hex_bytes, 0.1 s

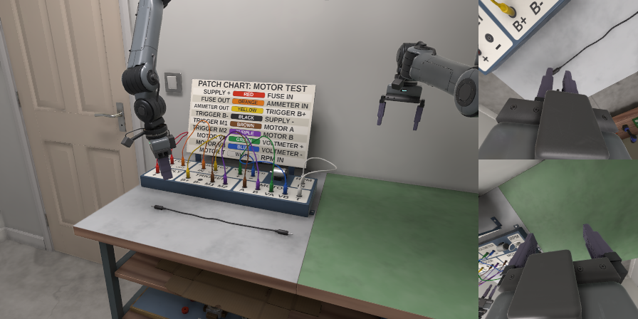R 510 231 979, -2 100 2, 86 2 -51, 94. L -222 373 887, 14 99 6, 39 0 -92, 22. Base. Camera 1353, 0 34 94, 100 -1 0

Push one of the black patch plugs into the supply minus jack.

8008008008008008000007E98298087F26FC8D7C2C800800800
